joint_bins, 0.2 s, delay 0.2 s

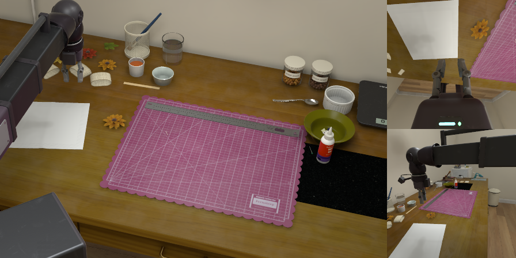R joints 45 133 133 0 -89 -14, 582 -525 921, 1 -1 -100, -50 -86 0, 24. Torso joints 616. Camera -737 -23 1967, 62 -43 -66, -52 -85 5

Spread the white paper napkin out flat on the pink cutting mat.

128 128 128 128 128 128 87 112
